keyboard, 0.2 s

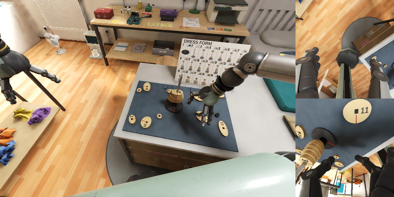R 234 549 366, -40 92 0, 40 17 -90, 52, tips 0 -36 145, 23 101 130, 0 34 147, -23 100 132. L -426 347 324, -1 100 1, 82 0 57, 126, tips 0 76 145, 23 -74 147, 0 -74 147, -23 -74 147. Base. Camera 681, 0 79 61, 100 0 0

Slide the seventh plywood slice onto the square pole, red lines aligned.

R> a49 f8 s12 i4 q13 l4 L> a1
